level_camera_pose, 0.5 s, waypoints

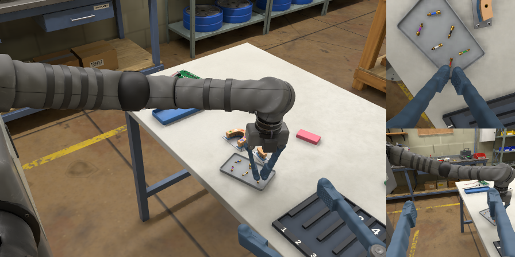R 129 378 307, -49 7 87, 86 -9 50, 124. L 185 677 681, 0 100 0, 100 0 7, 4. Camera 720, 0 61 79, 100 0 0
R532595327451507587586491550124 L546669420500600500600500507004

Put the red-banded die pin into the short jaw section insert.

L546677423500600500600500507007
